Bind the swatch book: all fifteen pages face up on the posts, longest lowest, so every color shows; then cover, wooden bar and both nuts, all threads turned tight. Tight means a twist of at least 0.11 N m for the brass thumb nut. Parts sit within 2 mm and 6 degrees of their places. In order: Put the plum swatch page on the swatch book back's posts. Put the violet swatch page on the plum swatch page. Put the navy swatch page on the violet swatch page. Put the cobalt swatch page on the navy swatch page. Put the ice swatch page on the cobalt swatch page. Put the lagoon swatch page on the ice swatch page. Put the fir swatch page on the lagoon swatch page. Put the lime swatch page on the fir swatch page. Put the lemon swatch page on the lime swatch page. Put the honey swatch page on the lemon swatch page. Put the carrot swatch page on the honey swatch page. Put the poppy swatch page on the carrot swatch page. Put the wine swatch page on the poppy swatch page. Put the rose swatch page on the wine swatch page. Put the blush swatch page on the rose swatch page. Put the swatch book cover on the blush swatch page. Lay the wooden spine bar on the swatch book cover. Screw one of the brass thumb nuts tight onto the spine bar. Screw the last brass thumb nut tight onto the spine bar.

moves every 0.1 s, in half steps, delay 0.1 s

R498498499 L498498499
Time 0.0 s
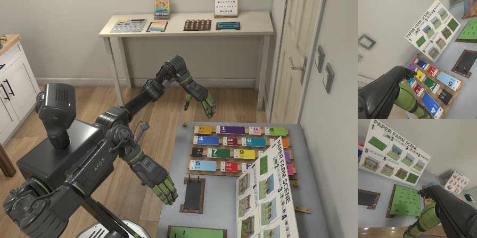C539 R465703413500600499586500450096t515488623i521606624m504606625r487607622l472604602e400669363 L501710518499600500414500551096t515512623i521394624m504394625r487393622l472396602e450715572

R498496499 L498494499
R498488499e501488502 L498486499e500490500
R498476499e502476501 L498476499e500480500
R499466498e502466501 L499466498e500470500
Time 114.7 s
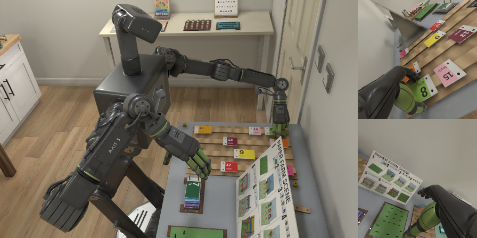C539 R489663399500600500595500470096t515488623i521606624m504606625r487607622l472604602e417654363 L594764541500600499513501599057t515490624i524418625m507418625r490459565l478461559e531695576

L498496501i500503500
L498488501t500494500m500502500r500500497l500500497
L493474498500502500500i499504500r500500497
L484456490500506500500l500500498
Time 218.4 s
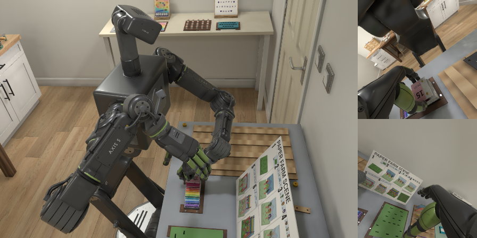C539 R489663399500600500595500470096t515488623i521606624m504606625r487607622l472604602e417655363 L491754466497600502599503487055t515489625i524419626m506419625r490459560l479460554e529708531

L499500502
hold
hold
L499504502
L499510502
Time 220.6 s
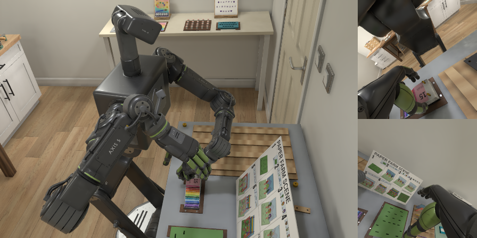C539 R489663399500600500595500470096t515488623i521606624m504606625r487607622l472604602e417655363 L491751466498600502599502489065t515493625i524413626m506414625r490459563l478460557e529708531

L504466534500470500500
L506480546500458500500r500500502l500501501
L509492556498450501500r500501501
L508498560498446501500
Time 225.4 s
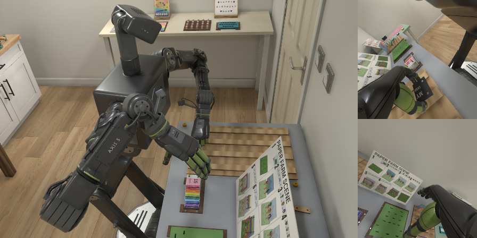C539 R489663400500600500595500470096t515488623i521606624m504606625r487607622l472604602e417655363 L498749507500600498531502595055t515489624i524419626m506420626r490459560l478460555e506696605

L491486442501550502500
L490494440501552502500
L490498440500552500500
L491498442500550500500
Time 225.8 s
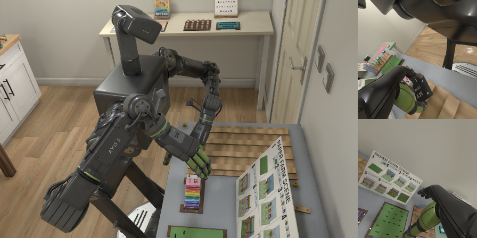C539 R489663399500600500595500470096t515488623i521606624m504606625r487607622l472604602e417655363 L496745496499600499560502580055t515489624i524419626m506420626r490459560l478459555e519704586

L489498443500550500500
L489498443500550500500
L489498443500550500500
L489500443500550500500
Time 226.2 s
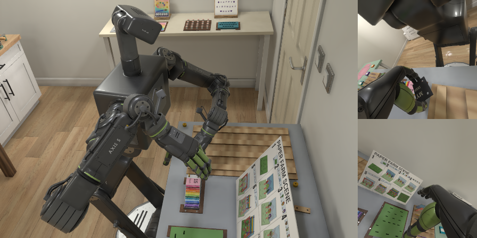C539 R489663399500600500595500470096t515488623i521606624m504606625r487607622l472604602e417655363 L494745481498600499588502547055t515489624i524419626m506420626r490459560l478459555e528708563

L489502445500550500500
L489506445500550500500
L490510449500546500500
L491514457499538498500
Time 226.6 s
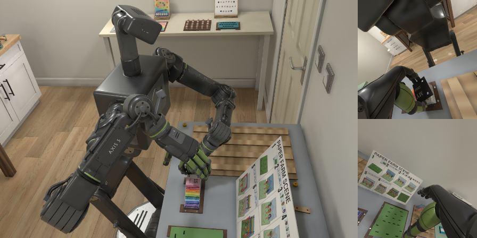C539 R489663399500600500595500470096t515488623i521606624m504606625r487607622l472604602e417655363 L492746468498600500599502510055t515489624i524419626m506420626r490459560l478459555e531707540

L494512473499526498500
L495508485500516500500
L498504494498508501500
hold
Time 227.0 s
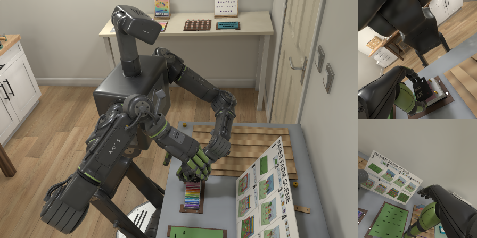C539 R489663399500600500595500470096t515488623i521606624m504606625r487607622l472604602e418655363 L491749461499600501599502490055t515489624i524419626m506420626r490459560l478459555e529706527

hold
hold
hold
hold
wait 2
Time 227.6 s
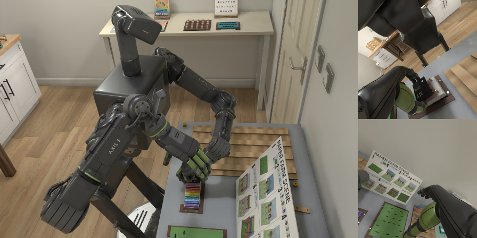C539 R489663399500600500595500470096t515488623i521606624m504606625r487607622l472604602e417655363 L490749461498600500599502488055t515489624i524419626m506420626r490459560l478459555e529706527

L501502516498504501500
L500506527497506503500
L500508527497506503500t501495500m500504499
L500506519
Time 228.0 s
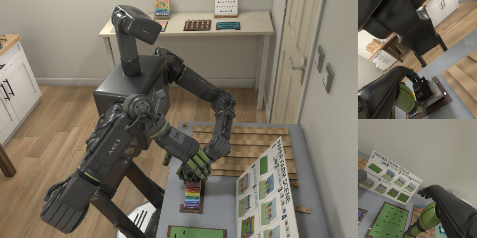C539 R489663399500600500595500470096t515488623i521606624m504606625r487607622l472604602e417655363 L491751464497600499599503485055t515489624i524419626m506420626r490459560l478459555e529707529

L501506510500502500500
L499506504500502500500
L499504502
L499502502
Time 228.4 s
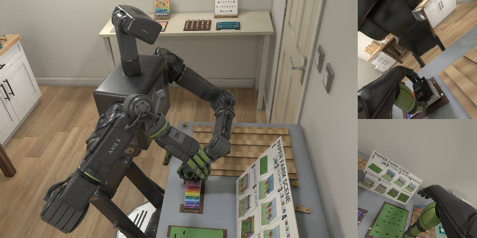C539 R489663399500600500595500470096t515488623i521606624m504606625r487607622l472604602e417655363 L491752466497600498598503483055t516490624i524419626m507420625r490459560l478459555e529708531

hold
L501500502
L498500501
hold
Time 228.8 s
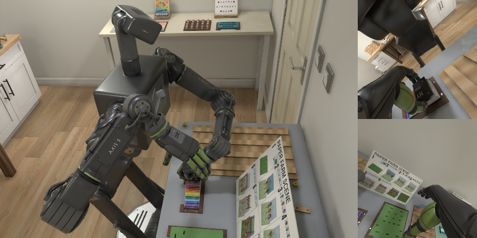C539 R489663399500600500595500470096t515488623i521606624m504606625r487607622l472604602e417655363 L491753466497600498599503483055t516490624i524419626m507420625r490459560l478459555e529708532

L499500502
hold
L499502504
L499504502
hold
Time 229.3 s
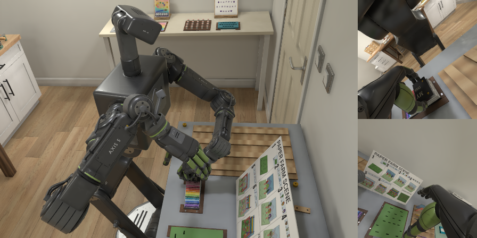C539 R489663399500600500595500470096t515488623i521606624m504606625r487607622l472604602e417655363 L491753466497600498599503483055t516490624i524419626m507420625r490459560l478459555e529708532

hold
hold
L499504502
L499508502
L499510502
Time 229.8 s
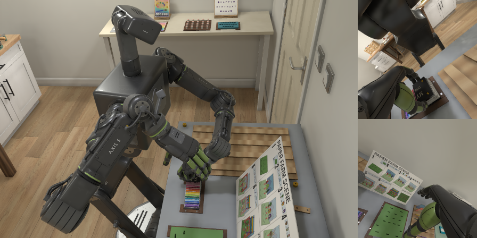C539 R489663399500600500595500470096t515488623i521606624m504606625r487607622l472604602e417655363 L491754466497600498599503483055t516490624i524419626m507420625r490459560l478459555e529709532

L499510502
L499506502
hold
hold
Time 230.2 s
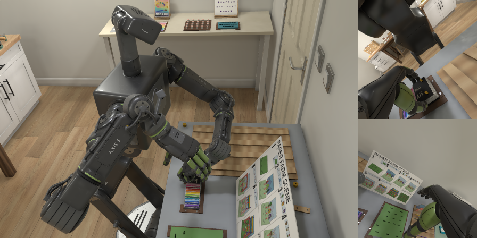C539 R489663399500600500595500470096t515488623i521606624m504606625r487607622l472604602e417655363 L491756466497600498599503483055t516490624i524419626m507420625r490459560l478459555e528709532

L499500502t500497500i500501500m500501500
Lt500501500i500500501m500500501
Lt500502500i500498500m500498500
L501498502t500504500i500496500m500496500
L501496502t500504500i500495499m500496499
L499490502t500502500m500495500r500500502l500500501
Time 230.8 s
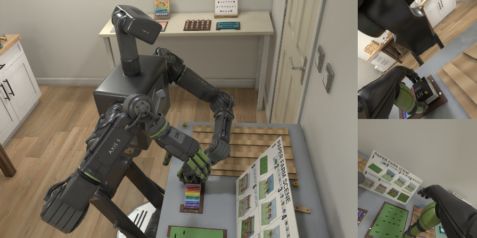C539 R489663399500600500595500470096t515488623i521606624m504606625r487607622l472604602e417655363 L491757466497600498599503483059t516492625i524417626m507418626r490459560l478459555e528709532

L499470502l500501503
L499450502l501502503
L499442502r500500502l501501503
L499446502r500500502
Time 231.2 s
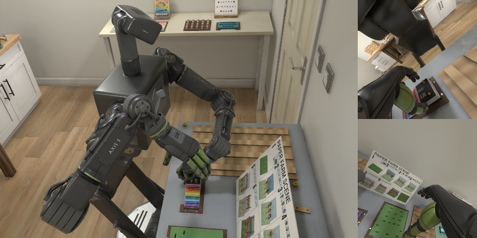C539 R489663399500600500595500470096t515488623i521606624m504606625r487607622l472604602e417655363 L491751466497600498598503483065t516494624i524414625m507413626r490459562l478461557e529708531

L497466503r500500502l500500502
Lt499499500r500500502
hold
Lr500501501
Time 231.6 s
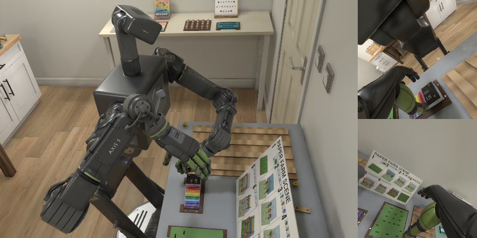C539 R489663399500600500595500470096t515488623i521606624m504606625r487607622l472604602e417655363 L491743466497600498599503483065t515494624i524414625m507413626r490459564l478461559e531705531

Lr500501501
Lt500502500i499497500m499505498
Lt500508501i496491501m498519490
Lt501514500i494485500m499538470
Lt500516498i493485498m500536456
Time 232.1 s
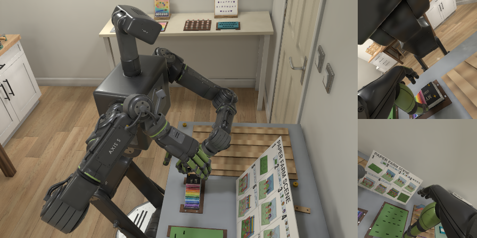C539 R489663399500600500595500470096t515488623i521606624m504606625r487607622l472604602e417655363 L491744466497600498598503483067t515498625i521407626m505427619r490460566l478461560e531705531

Lt500511498m502521462
hold
Lm500501492
hold
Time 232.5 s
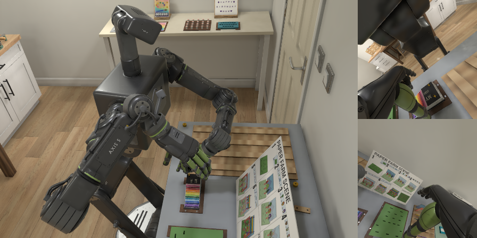C539 R489663399500600500595500470096t515488623i521606624m504606625r487607622l472604602e417655363 L491744466497600498598503483071t515512623i516395624m506456576r490460566l478461560e531705531

Lm500500499
B500500494
B500500482
B500500469
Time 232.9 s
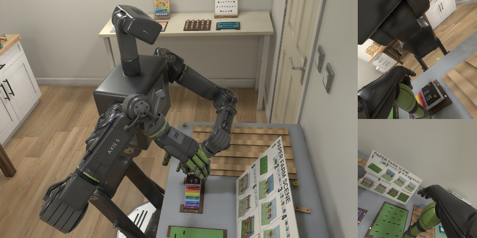C539 R489663399500600500595500470096t515488623i521606624m504606625r487607622l472604602e417655363 L491744465497600498598503482071t515512623i516395624m506457574r490460566l478461560e531705530

L498498501 B500500457
B500500447
B500500438
B501501432
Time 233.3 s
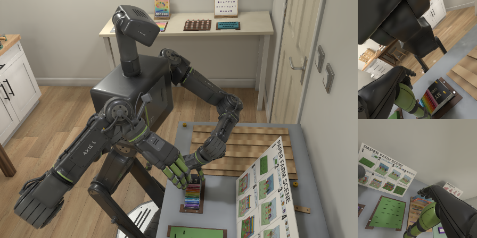C539 R474663393500600500590500456096t515488623i521606624m504606625r487607622l472604602e400655367 L486744458496600499595503468072t515512623i516395624m506457574r490460566l478461560e535705518

B501501427
B500500425
B500500424
B500500426
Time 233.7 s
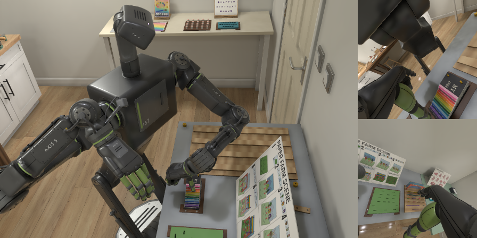C539 R451663388500600500578500437096t515488623i521606624m504606625r487607622l472604602e374655379 L477744449496600500585503448072t515512623i516395624m506457574r490460566l478461560e538705498

B500500429
B500500436
B500501444
B500501453
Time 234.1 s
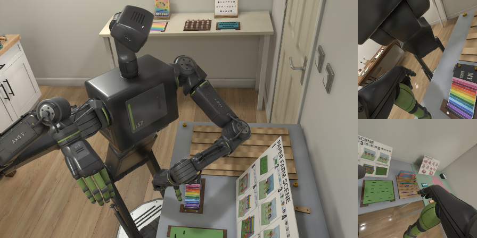C539 R428663388500600500563500423096t515488623i521606624m504606625r487607622l472604602e350655395 L466743443496600500573503432072t515512623i516395624m506457574r490460566l478461560e536705477

B500500464
B501500477
B500500490
hold
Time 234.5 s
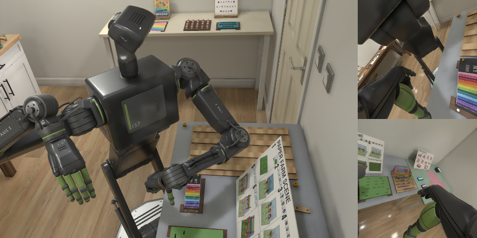C539 R418663390500600500556500417096t515488623i521606624m504606625r487607622l472604602e340655406 L461743441496600501566503425072t515512623i516395624m506457574r490460566l478461560e533705466

hold
hold
hold
hold
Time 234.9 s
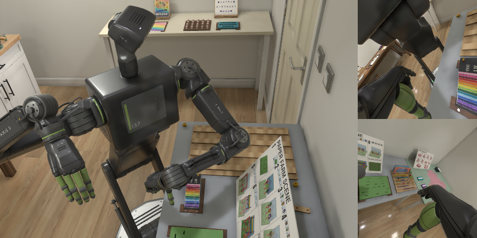C539 R418663390500600500556500417096t515488623i521606624m504606625r487607622l472604602e340655407 L461743441496600501566503425072t515512623i516395624m506457574r490460566l478461560e533705466

L507498508500496500500t500494501i499503501
L515498516500490500500t500484501i499511502
L532498528500482500500t500485499i499512501
L546498540500472500500t500488495i500512498
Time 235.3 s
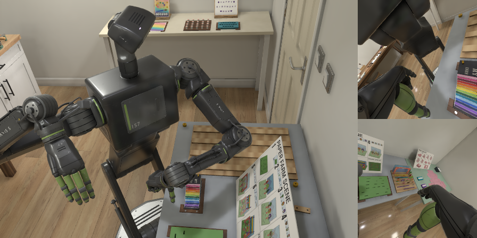C539 R418663390500600500556500417096t515488623i521606624m504606625r487607622l472604602e340655407 L463743443496600501570503428057t515501624i515402626m506457574r490460566l478461560e535705468

L563500554499464498500t500490488i500510492
L572500564499458498500t501489484i501513482
L577498568500454500500t501489488i501511485
L578500570500452500500t501489493i501510491
